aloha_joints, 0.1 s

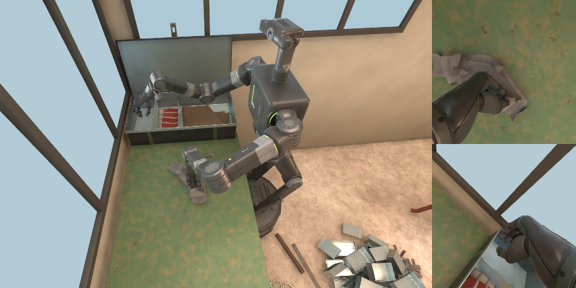R joints 51 16 -18 81 23 -85 8, 630 -210 1063, 7 1 -100, 99 14 7, 17, tips 15 31 124, 21 63 125, 4 63 125, -13 63 122, -27 65 110. L joints 78 23 -116 90 75 -71 -12, 384 165 837, -4 75 -66, -3 66 75, 0, tips 14 -40 125, 22 -52 126, 5 -53 125, -12 -47 122, -28 -49 109. Torso joints 393. Base. Camera 392 777 1933, -10 -63 -77, -99 16 0
[1.364, 0.396, -2.029, 1.578, 1.302, -1.239, -0.217, 0.00, 0.014, -0.040, 0.125, 0.022, -0.052, 0.126, 0.005, -0.053, 0.125, -0.012, -0.047, 0.122, -0.028, -0.049, 0.109, 0.886, 0.281, -0.306, 1.422, 0.405, -1.489, 0.132, 0.18, 0.015, 0.031, 0.124, 0.021, 0.063, 0.125, 0.004, 0.063, 0.125, -0.013, 0.063, 0.122, -0.027, 0.065, 0.110, 0.393, 0.000, 0.000, 0.000]

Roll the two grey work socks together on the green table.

[1.354, 0.340, -2.047, 1.537, 1.293, -1.278, -0.193, 0.00, 0.020, -0.079, 0.103, 0.018, -0.027, 0.114, 0.005, -0.043, 0.120, -0.012, -0.047, 0.121, -0.028, -0.049, 0.109, 0.886, 0.281, -0.305, 1.423, 0.405, -1.490, 0.133, 0.18, 0.015, 0.031, 0.124, 0.021, 0.063, 0.125, 0.004, 0.064, 0.125, -0.013, 0.063, 0.122, -0.027, 0.066, 0.110, 0.393, 0.000, 0.000, 0.000]
